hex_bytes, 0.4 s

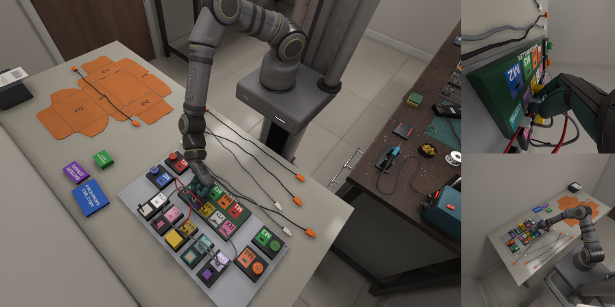R -71 658 297, -40 73 -56, 75 -10 -66, 0, tips 15 32 103, 13 51 105, 6 38 53. Base. Camera 696, 4 82 58, 100 -5 0

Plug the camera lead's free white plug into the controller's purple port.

81080181682180975BFFF800800800800800800800800800800800800
